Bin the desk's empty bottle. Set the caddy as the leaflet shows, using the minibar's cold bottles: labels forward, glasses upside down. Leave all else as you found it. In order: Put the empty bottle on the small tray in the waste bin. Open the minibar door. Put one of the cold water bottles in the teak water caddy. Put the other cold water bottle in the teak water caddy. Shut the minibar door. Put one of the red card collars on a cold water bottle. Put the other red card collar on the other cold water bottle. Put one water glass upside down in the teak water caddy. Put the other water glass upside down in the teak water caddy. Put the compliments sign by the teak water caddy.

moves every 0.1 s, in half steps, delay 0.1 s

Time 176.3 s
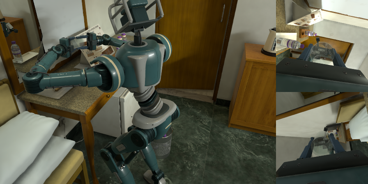C532 R405622598425489435493599491057e516653646 L400622598524509597506400508061e387621470

hold
hold
L500498500502500499524
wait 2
R500498500
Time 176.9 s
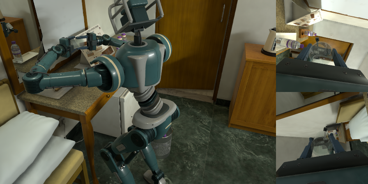C532 R405622598425489435493599491057e516653646 L400621598524508597506400507072e387622470

hold
hold
hold
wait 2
R507500507 L495498492
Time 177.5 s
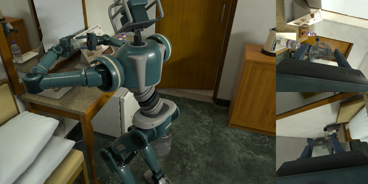C532 R405622598425489435493599491057e516653646 L400622598524508597505400507085e387622470

R514502517e518498502 L486496483
R520504527500502500500 L472494468
R526502536500506500500 L466494458e512526466
R531500556500516500500 L468496461e511526469
